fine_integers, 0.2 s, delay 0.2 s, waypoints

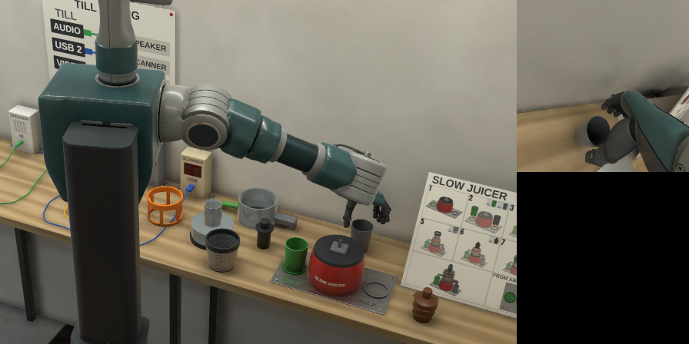R 462 -557 855, 2 0 -100, 49 -87 1, 80, tips 15 -1 124, 21 94 126, 4 94 126, -13 94 122, -28 96 107. Base. Camera -1188 -296 1989, 85 1 -52, 5 -100 6
46195,-55721,85480,30367,7965,243,8021,1508,-98,12442,2138,9421,12567,351,9425,12559,-1301,9441,12198,-2768,9596,10654,0,0,0

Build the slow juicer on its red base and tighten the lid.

46173,-55783,83673,30343,7967,244,6850,1508,702,12442,2138,8721,12567,351,8625,12559,-1202,8741,12198,-2768,9195,10854,5,3,-2
